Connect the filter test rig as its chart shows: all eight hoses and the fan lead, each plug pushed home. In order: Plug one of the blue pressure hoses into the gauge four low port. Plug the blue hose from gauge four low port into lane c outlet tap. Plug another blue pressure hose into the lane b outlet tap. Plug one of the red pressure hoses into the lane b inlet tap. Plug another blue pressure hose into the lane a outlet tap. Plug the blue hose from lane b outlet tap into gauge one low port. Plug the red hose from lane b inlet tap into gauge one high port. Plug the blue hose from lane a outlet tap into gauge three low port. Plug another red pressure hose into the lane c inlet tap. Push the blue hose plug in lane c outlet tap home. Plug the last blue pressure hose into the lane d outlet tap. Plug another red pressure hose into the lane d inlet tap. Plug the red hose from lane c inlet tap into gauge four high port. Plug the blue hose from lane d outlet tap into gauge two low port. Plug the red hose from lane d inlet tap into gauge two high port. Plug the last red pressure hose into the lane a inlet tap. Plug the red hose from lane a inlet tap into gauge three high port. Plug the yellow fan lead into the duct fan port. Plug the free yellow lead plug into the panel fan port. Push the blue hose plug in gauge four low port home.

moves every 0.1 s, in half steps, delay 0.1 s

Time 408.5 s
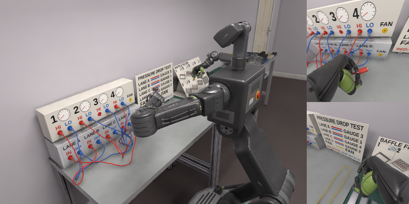C525 R576631635473586458415500553004t518533606i518561608m506543574r490540566l478539559e667595596 L473645508510590542599492492000t517462605i520446607m507455563r490457556l478459551e482592410

L442468459500450492500t501490495i499509495
L439474461500450492500t501491496i498508496
L436480467503450492500t502490495i500509495
L430486473506452495500t502491495
L426492482506454495500t502495498i501505498
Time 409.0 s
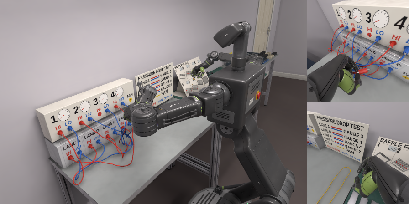C525 R576631635473587458415500553004t518533606i518561608m506543574r490540566l478539559e667595596 L456638498497589546591484538000t517462606i520445608m507455563r490457556l478459551e482591410

L420496493509456495500i499505497
L416502507509460495500e479496542
L415508520507466496500t502493497i501506497e479496553
L418510530507472499500t502492496i502507496e478502562
L427514539504482499500t502491495i502508495e481508565
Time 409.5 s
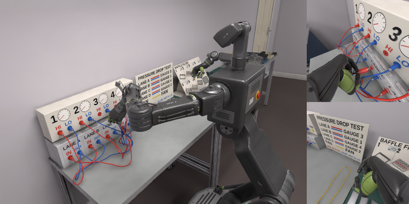C525 R576631635473587458415500553004t518533606i518561608m506543574r490540566l478539559e667595596 L433638500484586548570476567000t517462606i519445608m507455563r490457556l478459551e477591422

L442514538503490500500t502490494i501510494e484504559
L462510530t502489494i501511494e490504545
L480504516501498501500t502488493i501512493
L493498507t502490495i502510495
Lt501493497i501506497
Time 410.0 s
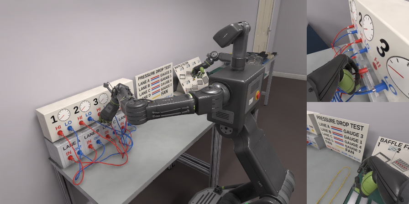C525 R576631635473587458415500553004t518533606i518561608m506543574r490540566l478539559e668595596 L420641508481585549565474572000t517462606i519446607m507455563r490457556l478459551e475592432

Lt502495498i501505498
hold
hold
Lt501494497
hold
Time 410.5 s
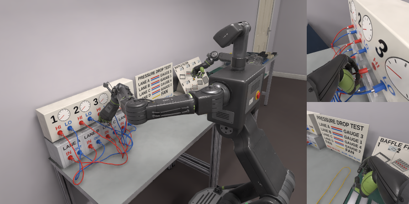C525 R576631635473587458415500553004t518533606i518561608m506543574r490540566l478539559e667595596 L420641508480585549565474572000t517462606i519445608m507455563r490457556l478459551e475592432

hold
L503500497
hold
L500498497
hold
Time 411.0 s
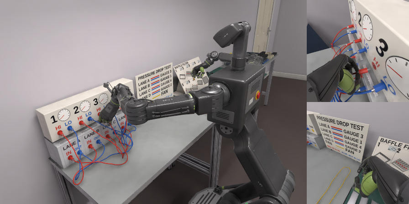C525 R576631635473587458415500553004t518533606i518561608m506543574r490540566l478539559e667595596 L420642508480585549565474572000t517462606i519445608m507455563r490457556l478459551e475592432

hold
L493496501
L484494504
L486496502
L493498501
L496498504
